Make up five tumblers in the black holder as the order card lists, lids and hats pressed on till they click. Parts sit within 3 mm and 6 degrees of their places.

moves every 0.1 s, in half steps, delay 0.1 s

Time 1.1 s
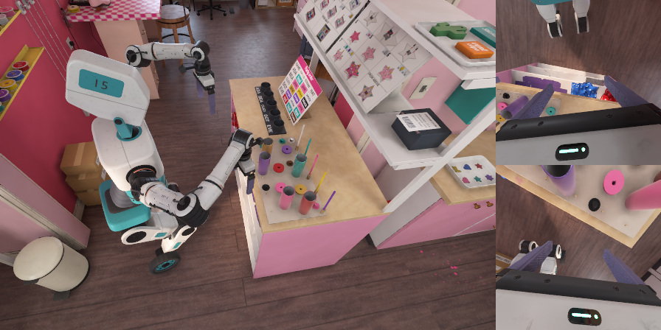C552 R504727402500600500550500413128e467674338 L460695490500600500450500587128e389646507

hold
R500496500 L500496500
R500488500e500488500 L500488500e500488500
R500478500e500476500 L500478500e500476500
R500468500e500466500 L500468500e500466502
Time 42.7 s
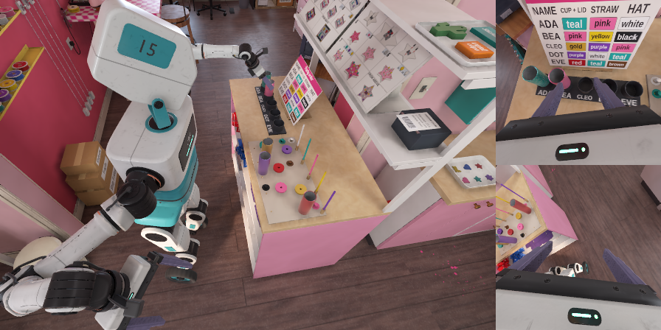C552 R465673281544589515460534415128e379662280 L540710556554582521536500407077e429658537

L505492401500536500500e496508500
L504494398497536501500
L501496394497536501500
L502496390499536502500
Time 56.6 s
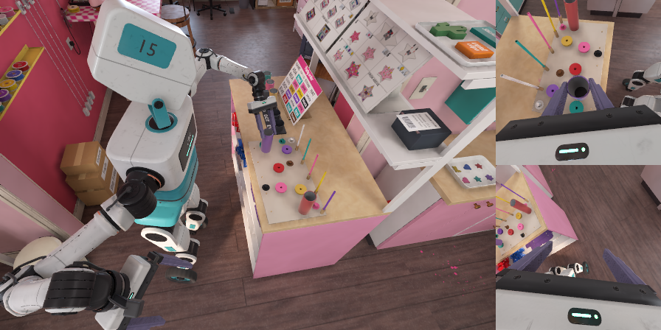C552 R465673281544589515460534415128e379662280 L537713462528582449412500452053e455663536

L517486598
L517488598502496501500
L517488598
L517486598501496498500
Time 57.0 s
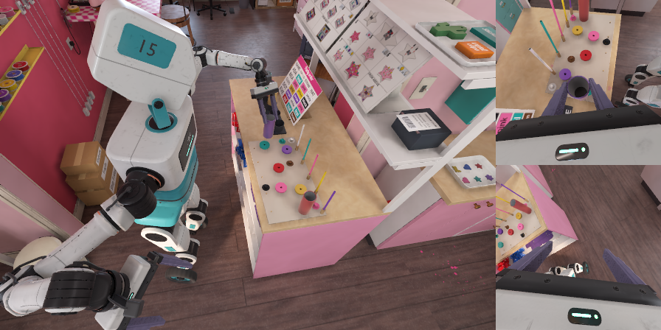C552 R465673281544589515460534415128e379662280 L540710484528582450413499450053e449661537

L517486598
L515486597
L515486597502496501500
L516486595
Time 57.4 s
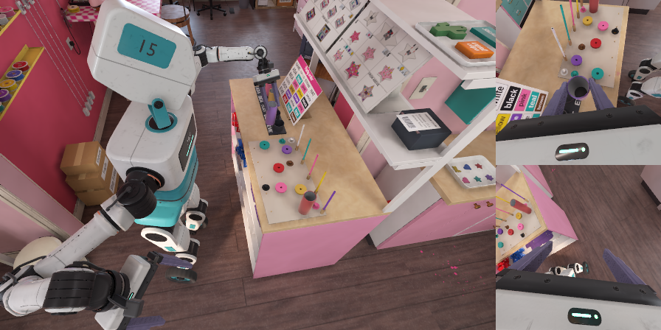C552 R465673281544589515460534415128e379662280 L543707506530582450414500449053e449661537

L514488580500496500500
L511492560500496500500
L506496534503496499500
hold
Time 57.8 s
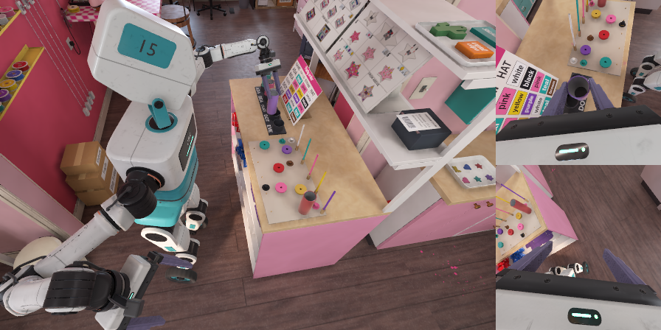C552 R465673281544589515460534415128e379662280 L546704524531581451416499446053e454662536

hold
hold
L514510513
L524520526
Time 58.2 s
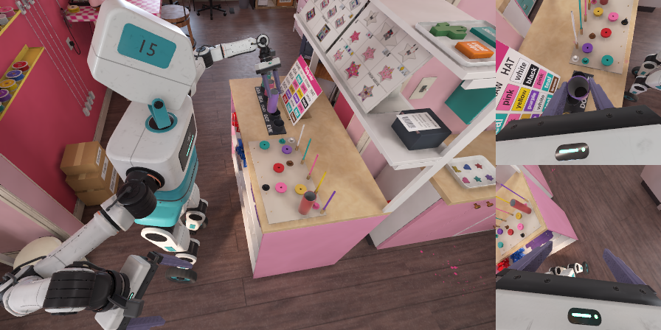C552 R465673281544589515460534415128e379662280 L546704525531582452416500446053e454662536

L528526528
L524524526
L517518519
L510516511
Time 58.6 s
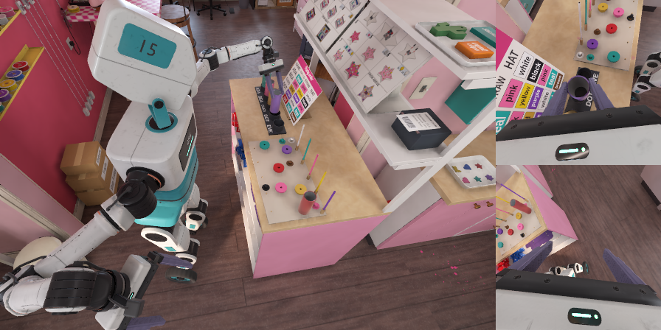C552 R465673281544589515460534415128e379662280 L551709530531582451416500446053e462664534

L506524506
L502536504
L500546500
L500548500
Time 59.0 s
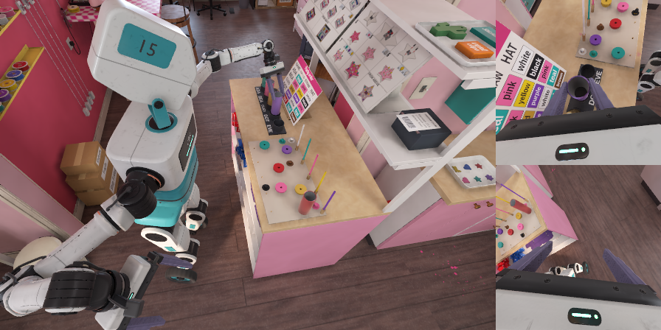C552 R465673281544589515460534415128e379662280 L553715532531582452416500446053e464665533

L499538502
L500524500
L498510499
hold
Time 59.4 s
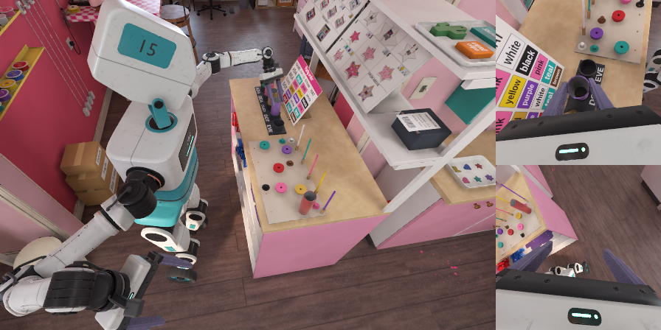C552 R465673281544589515460534415128e379662280 L553724532531582452416500445053e463667533

hold
hold
L500502500499500502524
hold
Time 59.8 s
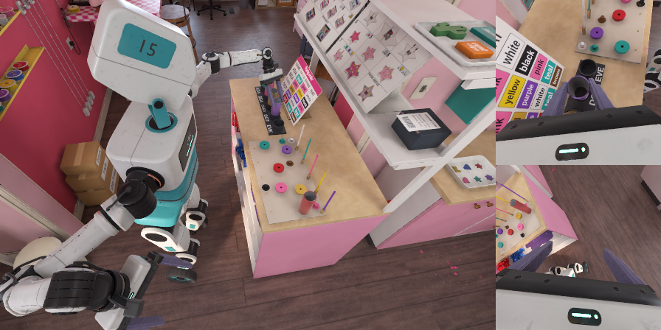C552 R465673281544589515460534415128e379662280 L553724532532582452416500445053e463667534

hold
hold
L498502499500500500500
L500500500
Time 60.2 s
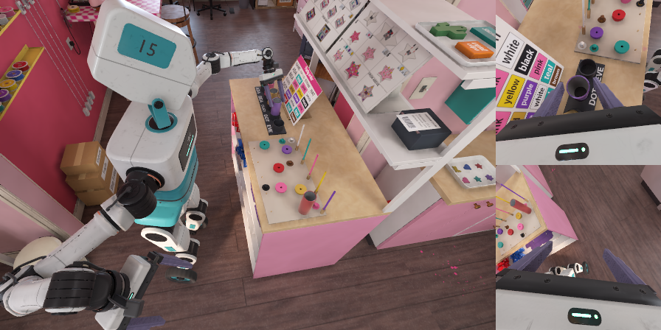C552 R465673281544589515460534415128e379662280 L553724532531582452416500445077e463667533

L501492498
L505480496
L513474482
L525472457500498500500
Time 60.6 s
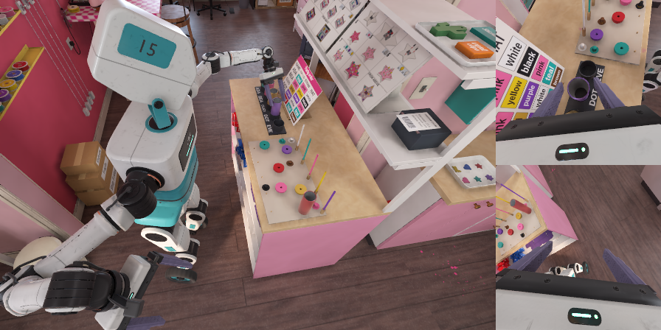C552 R465673281544589515460534415128e379662280 L554721531532582452416500445077e463667533

L538474432500494500500
L544478417500492500500
L544482408500492500500
L538486402500490500500
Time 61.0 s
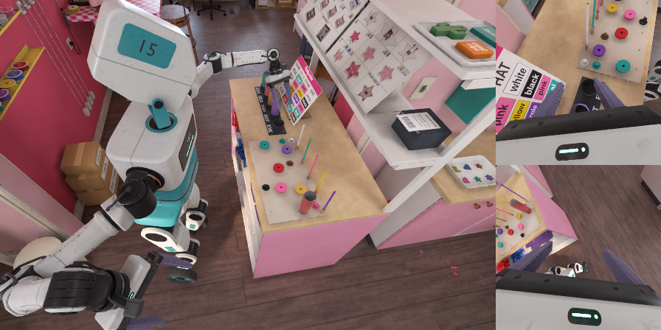C552 R465673281544589515460534415128e379662280 L562716515533582454419500442077e465666533

L529486399498486499500
L515486398498484499500
L501488399500482500500
L489490399500480500500
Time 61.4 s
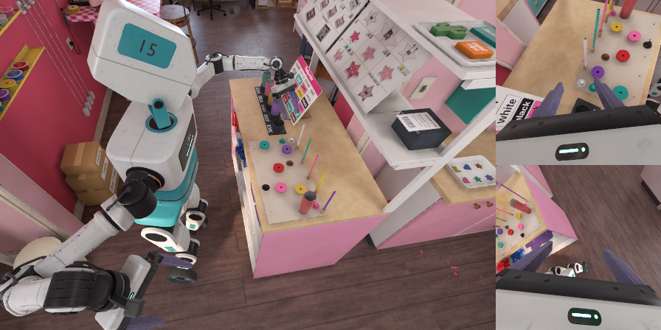C552 R465673281544589515460534415128e379662280 L568713493538582458426500433077e468667532

L482490399498480499500e499490502
L482490399497480501500
L486492397497482501500
L491496395500484500500
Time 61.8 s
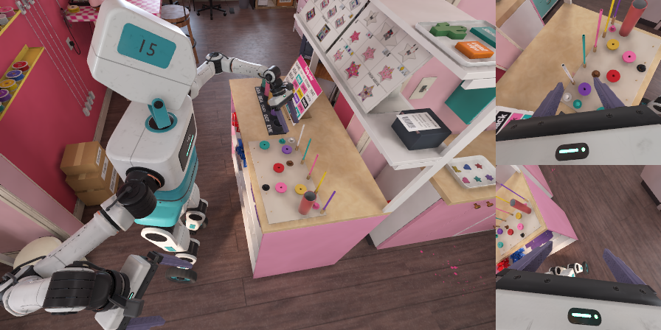C552 R465673281544589515460534415128e379662280 L564711470545582464437500422077e469665532

L496496396500488500500
L501498394497490501500
L508500396497490501500
L510500395500490500500e573502443
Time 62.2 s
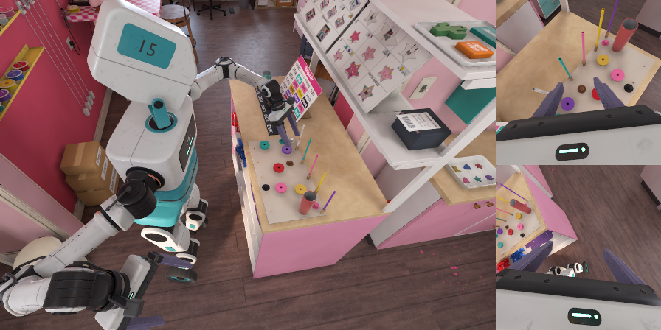C552 R465673281544589515460534415128e379662280 L564710447548582468445500417077e481667525

L515500395500492500500e575496430
L516500396500494500500
L518502397500494500500
L518504397500494500500
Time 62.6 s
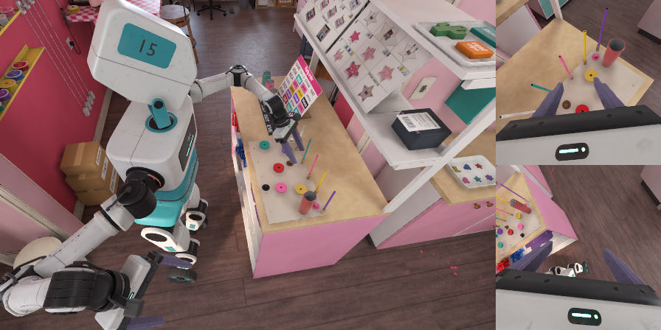C552 R465673281544589515460534415128e379662280 L568710423549582471450500414077e497667510

L521504396498496499500
L524504396498496499500
L524506398
L524510398
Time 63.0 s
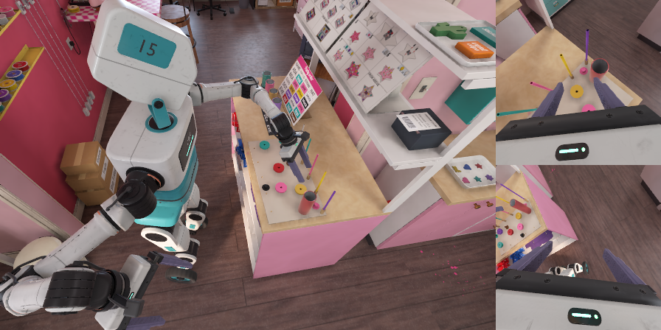C552 R465673281544589515460534415128e379662280 L573712400550582473453500412077e509668489

L524510407
L521508424499500497500
L516506449
L506504478
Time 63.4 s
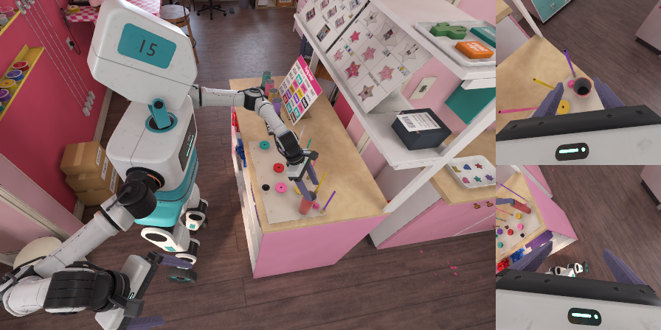C552 R465673281544589515460534415128e379662280 L578714381550582473453500412077e515668469

hold
hold
L502500501500500500500
hold
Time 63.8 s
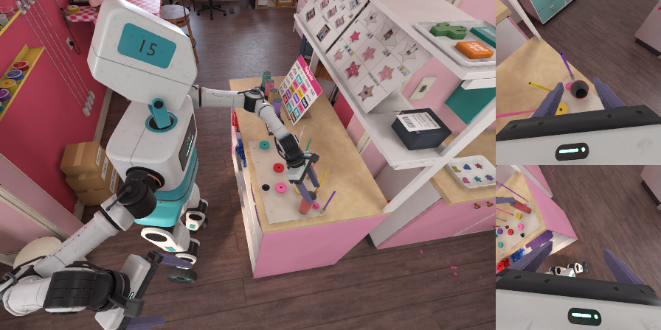C552 R465673281544589515460534415128e379662280 L578714380551582473453500412077e515668467

L500498500
L500508500
L499526502
L499538502
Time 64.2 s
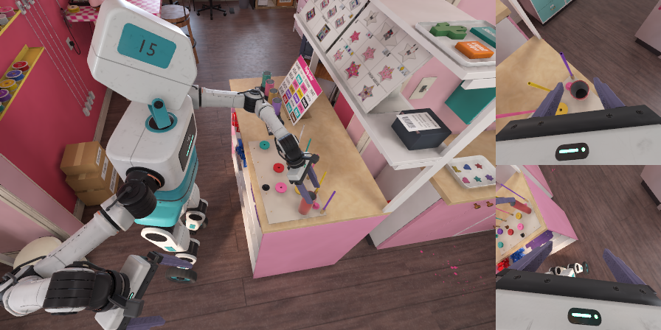C552 R465673281544589515460534415128e379662280 L578716380551582473453500412077e515669467

L500538500
L500532500
L500522500
L498512499
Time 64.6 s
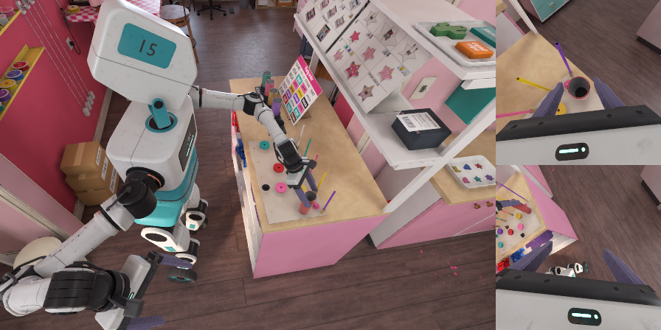C552 R465673281544589515460534415128e379662280 L578723380551582473453500412077e514673467

L500504500
hold
L500500500500500500460
L500500500500500500460
L500500500500500500460
hold
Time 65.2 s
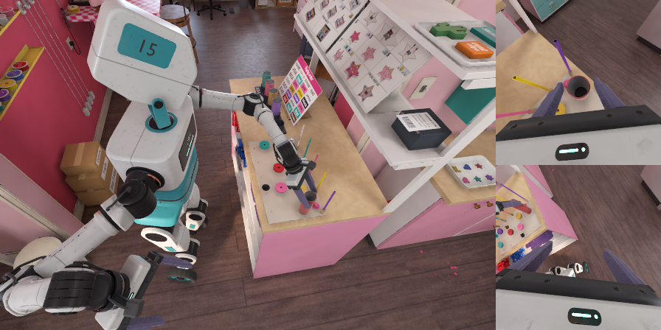C552 R465673281544589515460534415128e379662280 L578724380551582473453500412077e514673467

L500500500500500500460
L500500500500500500460
L499498502500500500490
L499486506500500500490
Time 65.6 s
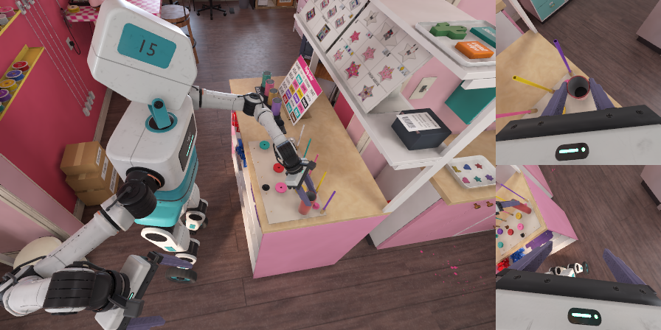C552 R465673281544589515460534415128e379662280 L578724380551582473453500412054e514674467

L497470517500500500490e501480519
L494460543e498476543
L489456570e491476571
L485458589e484484583
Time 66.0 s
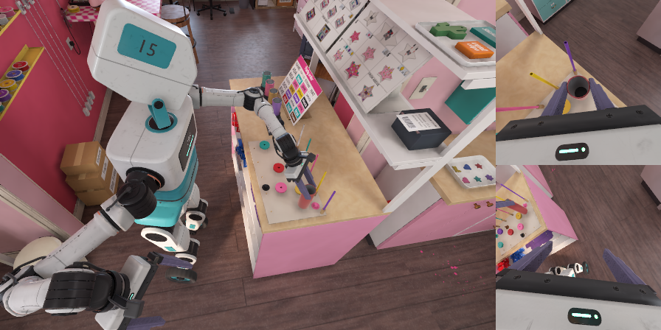C552 R465673281544589515460534415128e379662280 L577718387551582473453500412054e514670472

L483466597e475488590
L483476601500502500500
L482484603
L481492605502502501500
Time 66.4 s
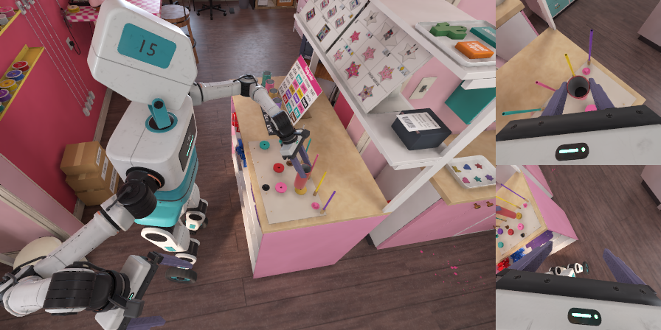C552 R465673281544589515460534415128e379662280 L573711408551581472452500412054e508667492

L481496605
L481498605501502503500
L479496604
L480494602
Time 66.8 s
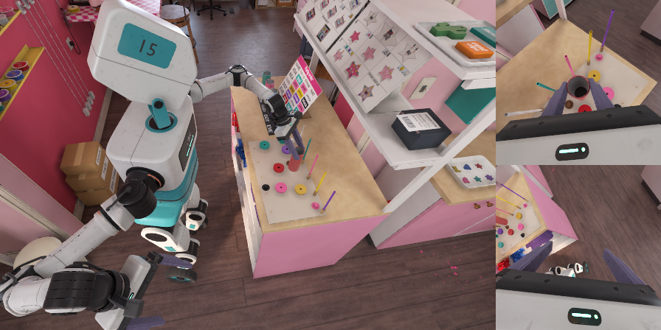C552 R465673281544589515460534415128e379662280 L569710432550582472451500413054e497667511

L482492603
L482490603500502500500
L482490603
L481490605
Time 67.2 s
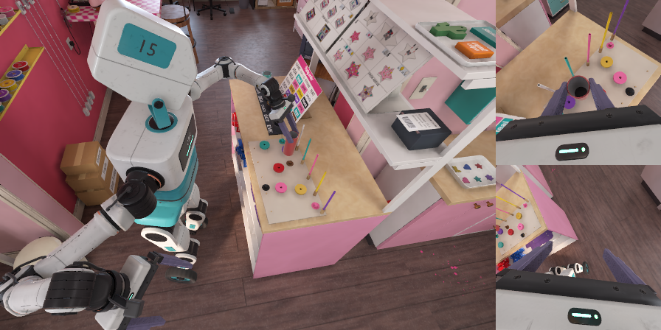C552 R465673281544589515460534415128e379662280 L564708455550582471450500413054e480666525

L479490604
L480490602
L482490603
L482492603502502501500
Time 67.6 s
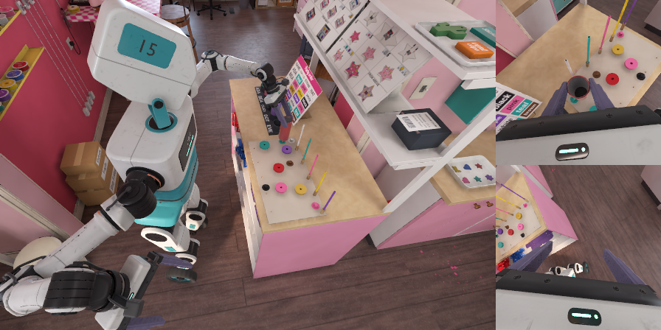C552 R465673281544589515460534415128e379662280 L559706478550582471450500413054e463664534

L483492601
L484494588500500500500
L487496566
L493498535
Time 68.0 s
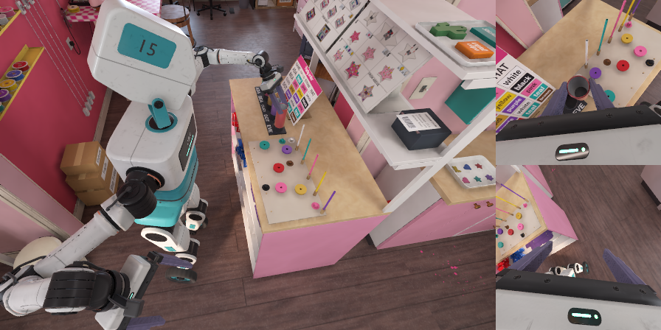C552 R465673281544589515460534415128e379662280 L555704498550582471450500414054e451661537

L498500511
hold
hold
L504508516
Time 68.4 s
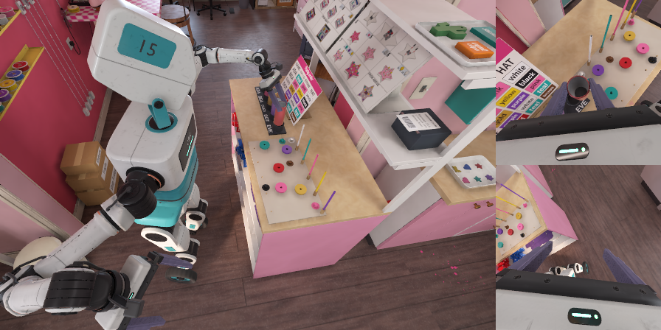C552 R465673281544589515460534415128e379662280 L555704501550582471450500414054e449661537

L510518534
L510524538
L509524533
L506520525
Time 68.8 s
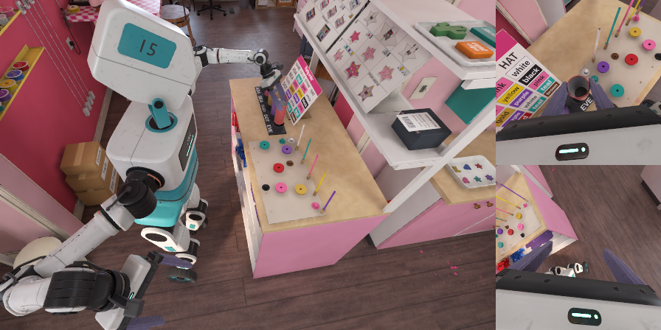C552 R465673281544589515460534415128e379662280 L557708508549582471449500414054e449661537

L505516515
L502524508
L499536502
L497546501
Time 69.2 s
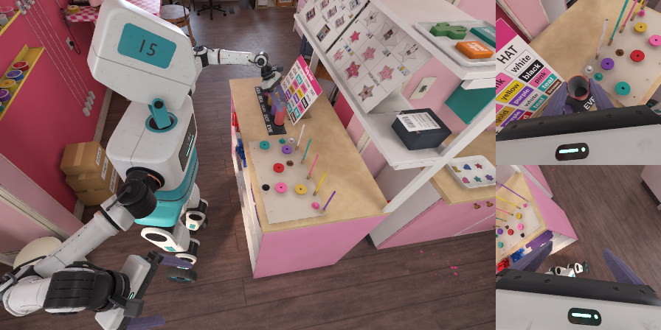C552 R465673281544589515460534415128e379662280 L558714511550582471450500414054e449662537

L500548500
L500538500
L498524499
L498510499
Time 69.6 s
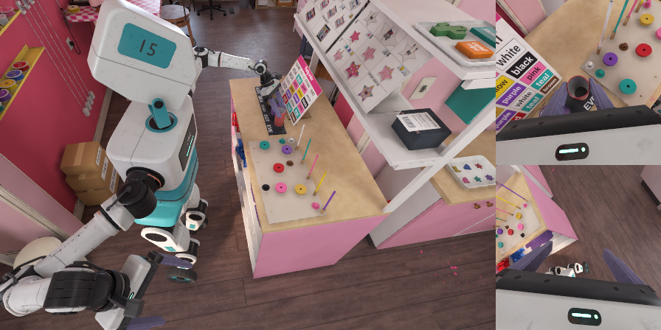C552 R465673281544589515460534415128e379662280 L558723511550582471450500414054e449662537

hold
hold
hold
L500502500500500500523
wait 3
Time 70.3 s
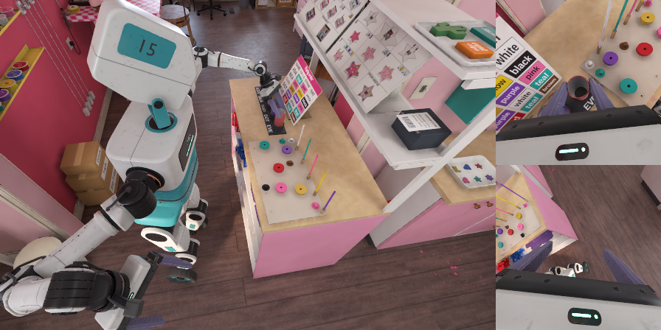C552 R465673281544589515460534415128e379662280 L557724511550582471450500414054e449662537

hold
hold
L494484503
L482458511
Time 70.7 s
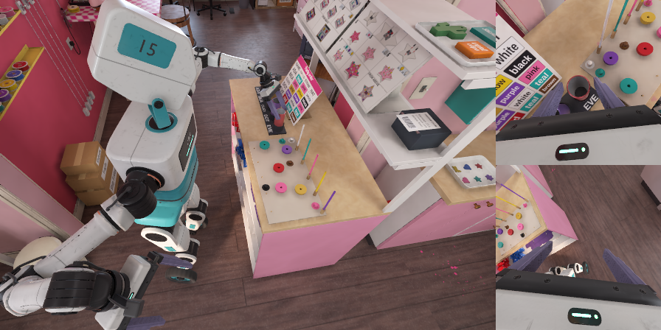C552 R465673281544589515460534415128e379662280 L557724511550582471450500414077e449662537

L471442511
L461444503500500500497
L456460481e460492505
L451486453e459498504
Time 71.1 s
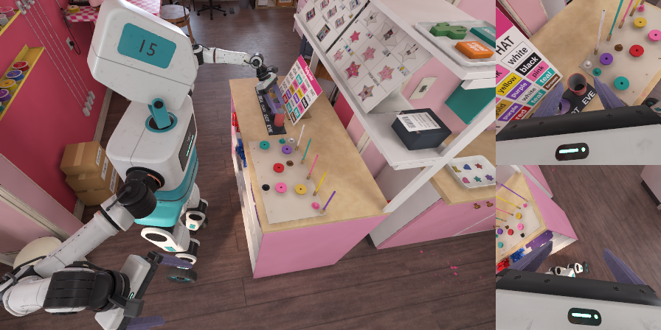C552 R465673281544589515460534415128e379662280 L551713512550582471450501414077e443659538

L454510432499498502500
L462530422
L470548420
L479562425
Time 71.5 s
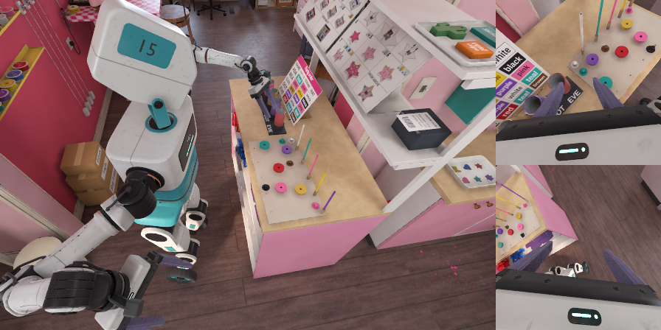C552 R465673281544589515460534415128e379662280 L542714498550582472451500413074e436658538

L486568429500500500500
L489570431
L490562434
L490550446
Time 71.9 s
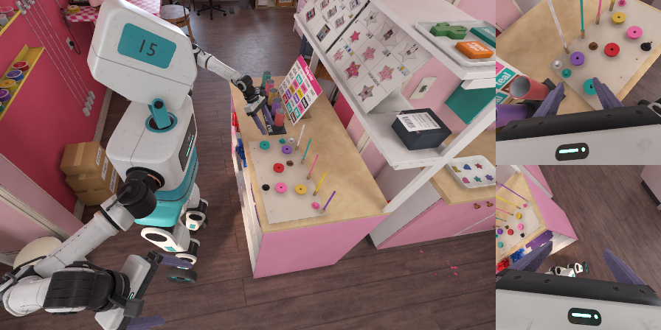C552 R465673281544589515460534415128e379662280 L538729482550582472451500413074e441659538

L492532465
L497514485
hold
hold
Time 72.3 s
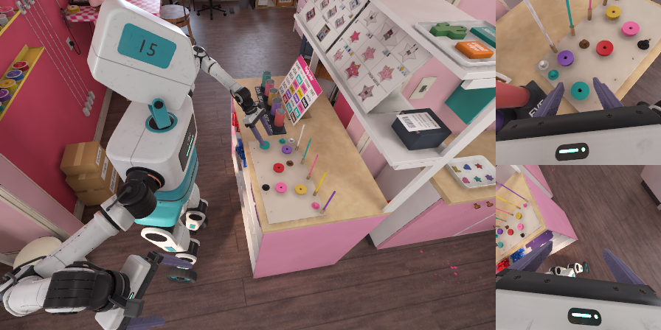C552 R465673281544589515460534415128e379662280 L537737474550582472451500413074e446662538

hold
L501516503
L499534502
L500540500
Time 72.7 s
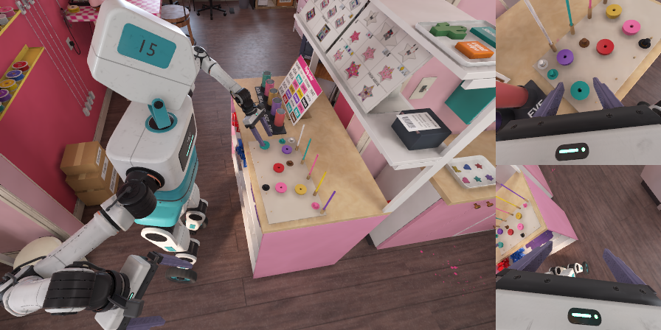C552 R465673281544589515460534415128e379662280 L537739474550582472451500413074e446662538

L500536500
L500526500
L500516500
hold
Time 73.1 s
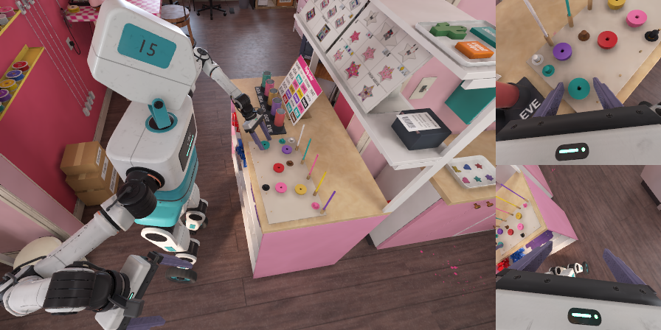C552 R465673281544589515460534415128e379662280 L537746474550582472451500413074e448664537

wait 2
L500500500500500500460
L500500500500500500460
L500500500500500500460
hold
L500500500500500500460
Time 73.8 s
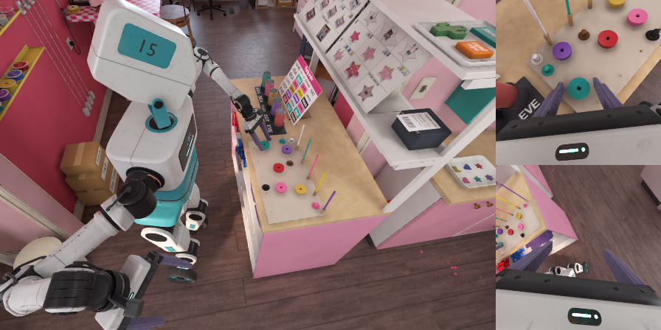C552 R465673281544589515460534415128e379662280 L537747474550582472451500413065e449664537

L500500500500500500490
L500492504500498500490
L500476512500498500490
L499460530500494500500
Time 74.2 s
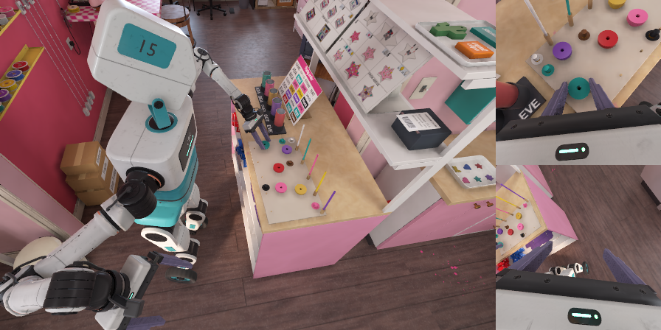C552 R465673281544589515460534415128e379662280 L537746474550582472451500413053e448664537

L498450555500488500500
L498446575500486500500
L499448590500482500500e436474502
L496456597500480500500e438482499
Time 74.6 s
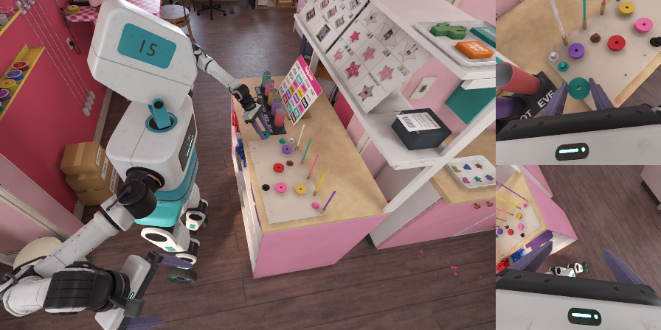C552 R465673281544589515460534415128e379662280 L536736486552582476458500409053e439658538

L494462601500478500500
L492468602500478500500
L492472604500478500500
L492474604500476500500
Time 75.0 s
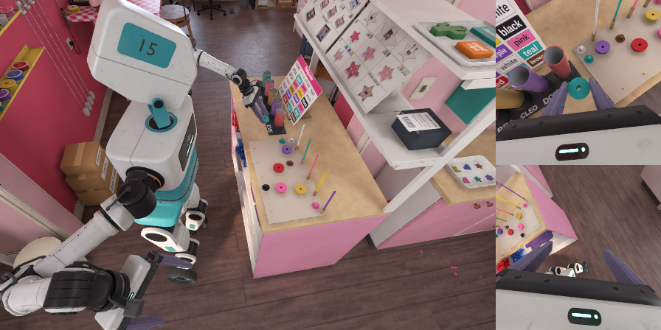C552 R465673281544589515460534415128e379662280 L535727508555582485474500404053e427654537

L492474604500476500500
L494474605502476501500
L494472605502476501500e488504497
L497472605503478499500
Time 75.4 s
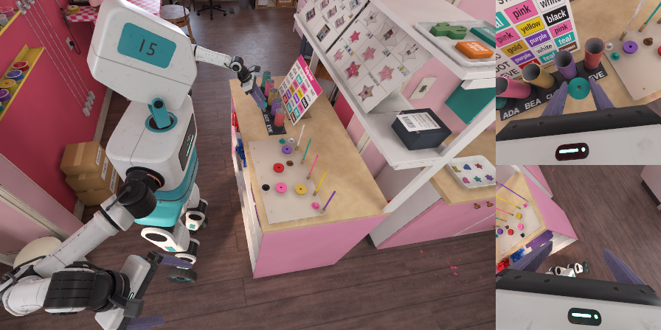C552 R465673281544589515460534415128e379662280 L533721531557582494491499400053e420652535

L497472605501478498500
L500472604500478500500
L501474605502478501500
L506478605502476501500
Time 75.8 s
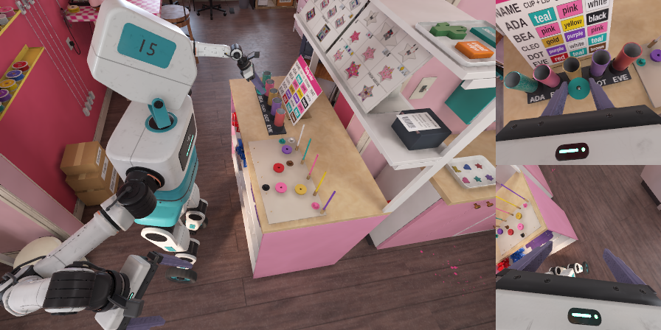C552 R465673281544589515460534415128e379662280 L532714555557582504508499400053e420653535

L508480606501476498500e533512507
L508484597503478499500e535514507
L508488581503482499500e534512506
L507494552502486501500
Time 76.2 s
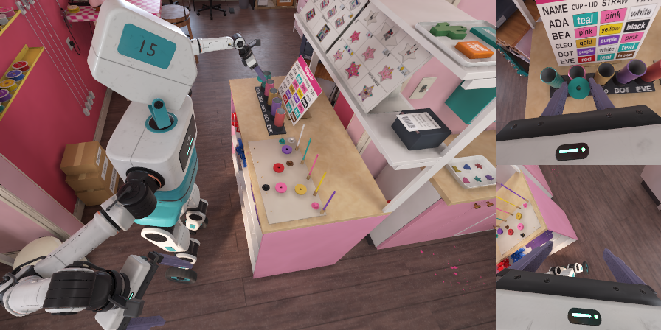C552 R465673281544589515460534415128e380663279 L533710578556582514525499403053e427655537

L503498523
hold
hold
L515502530
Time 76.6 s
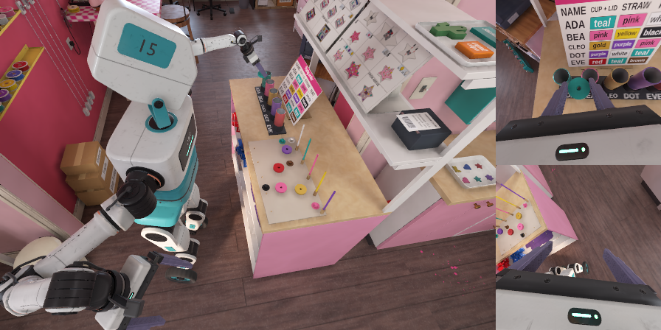C552 R465673281544589515460534415128e379662280 L534709585554582518531500405053e431656537

L532506560
L536512565
L533512559
L523508544
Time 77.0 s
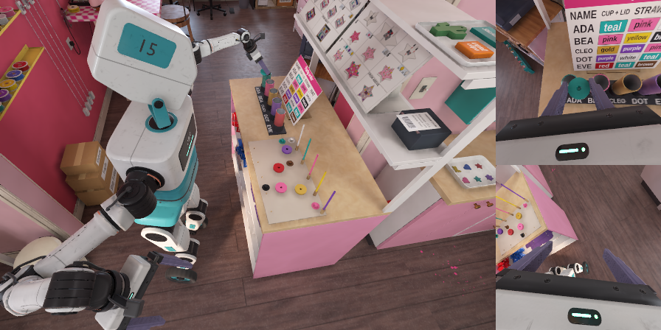C552 R465673281544589515460534415128e379662280 L539711595554582516530499405053e442659538

L513508526
L506514513
L502518504
L499522502
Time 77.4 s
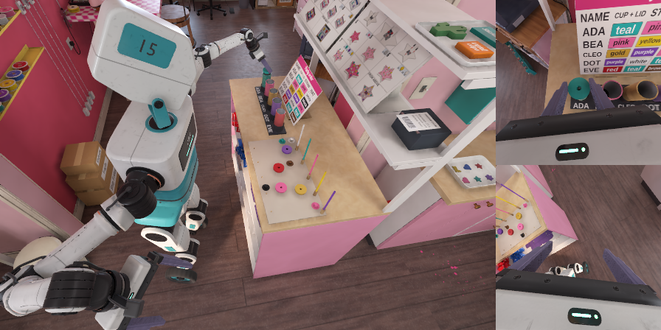C552 R465673281544589515460534415128e379662280 L542713601554582517531500405053e452662537

L500522500
L500514500
hold
hold
